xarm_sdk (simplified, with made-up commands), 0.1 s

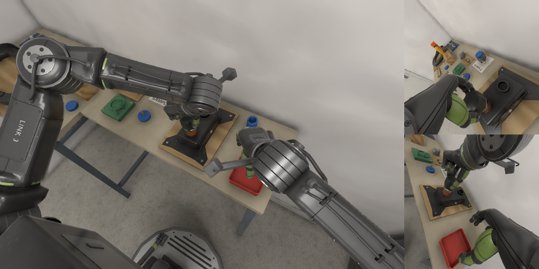R 434 -114 157, 1 0 -100, 82 57 1, 76, tips 15 1 125, 24 93 126, 6 92 125, -10 40 66, -21 39 59. L 479 94 138, -1 0 -100, -25 -97 0, 43, tips 12 -18 124, 23 -76 125, 5 -75 125, -10 -43 56, -22 -42 51. Base. Camera 200 -170 664, 41 32 -85, 50 -86 -8
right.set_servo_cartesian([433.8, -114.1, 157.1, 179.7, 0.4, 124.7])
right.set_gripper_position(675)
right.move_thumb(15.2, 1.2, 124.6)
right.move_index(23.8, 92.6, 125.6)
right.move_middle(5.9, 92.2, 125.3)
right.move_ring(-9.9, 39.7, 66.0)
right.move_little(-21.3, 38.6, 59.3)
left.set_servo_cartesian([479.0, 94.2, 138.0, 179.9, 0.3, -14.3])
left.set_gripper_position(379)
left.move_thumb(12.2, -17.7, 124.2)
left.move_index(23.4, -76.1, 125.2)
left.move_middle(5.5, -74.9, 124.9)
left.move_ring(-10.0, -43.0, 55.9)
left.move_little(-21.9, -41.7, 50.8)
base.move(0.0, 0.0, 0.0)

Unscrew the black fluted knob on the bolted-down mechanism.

right.set_servo_cartesian([434.3, -114.6, 156.2, 179.8, 0.3, 124.7])
right.set_gripper_position(673)
right.move_thumb(15.3, 0.9, 124.8)
right.move_index(23.7, 92.8, 125.6)
right.move_middle(6.0, 92.2, 125.3)
right.move_ring(-10.0, 39.8, 65.8)
right.move_little(-21.1, 38.6, 59.2)
left.set_servo_cartesian([481.1, 92.7, 138.0, 179.9, -0.1, 14.2])
left.set_gripper_position(250)
left.move_thumb(19.2, -42.7, 118.2)
left.move_index(22.4, -63.1, 123.2)
left.move_middle(5.5, -63.9, 121.9)
left.move_ring(-10.1, -43.3, 55.8)
left.move_little(-21.4, -41.5, 51.3)
base.move(0.2, 0.0, 0.0)
